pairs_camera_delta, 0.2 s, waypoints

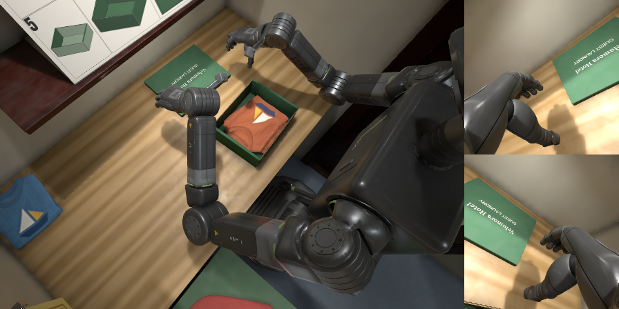R 27 -349 901, -12 30 95, -71 -70 12, 83, tips 15 -2 124, 21 96 125, 4 96 125, -12 97 121, -27 97 106. L -168 -145 811, -12 30 95, 76 64 -10, 84, tips 15 3 125, 21 -96 126, 4 -96 126, -13 -96 122, -27 -97 106. Base. Camera 857, 6 -35 -93

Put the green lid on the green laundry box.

R: position x=-11 y=-14 z=+17 rotation rx=-1.0 ry=+0.0 rz=+0.5 grip=+1 thumb thumb_x=+0 thumb_y=+0 thumb_z=+0 index index_x=+0 index_y=+0 index_z=+0 middle middle_x=+0 middle_y=+0 middle_z=+0 ring ring_x=+0 ring_y=+0 ring_z=+0 | L: position x=-15 y=-10 z=+15 rotation rx=+0.3 ry=+1.0 rz=-0.4 thumb thumb_x=+0 thumb_y=+0 thumb_z=+0 index index_x=+0 index_y=+0 index_z=+0 middle middle_x=+0 middle_y=+0 middle_z=+0 ring ring_x=+0 ring_y=+0 ring_z=+0 | base forward=+0 left=+0 turn_left=+0.0
